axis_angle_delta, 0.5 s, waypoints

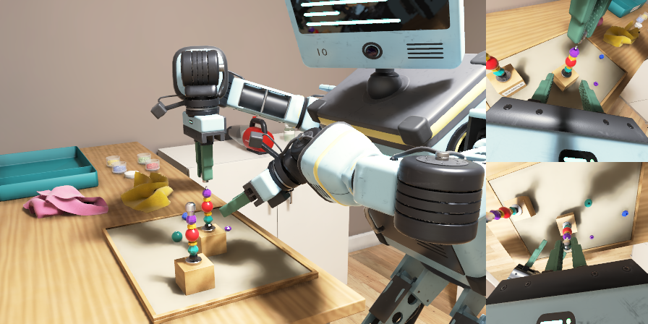R 501 -106 181, 0 0 -100, -1 -100 0, 17. L 463 -59 119, 52 -63 -58, -76 -65 1, 50. Base. Camera 835 784 445, -41 -88 -25, -90 43 -3

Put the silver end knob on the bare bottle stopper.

right position: 0.0 0.0 -0.6; rotation: 0.56 -0.02 0.83 0.6; gripper: 0.0
left position: 0.0 0.0 0.1; rotation: -0.46 -0.87 -0.17 0.2; gripper: 5.0
base: 0.0 0.0 0.0
